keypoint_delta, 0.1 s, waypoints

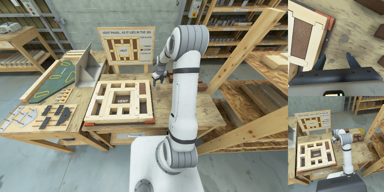R 122 597 602, -1 100 -1, 87 1 49, 67. Base. Head -2 52. Camera 718, 0 79 62, 100 0 0

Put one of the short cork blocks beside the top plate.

R569500507513501484487499519 B500500500 E500499
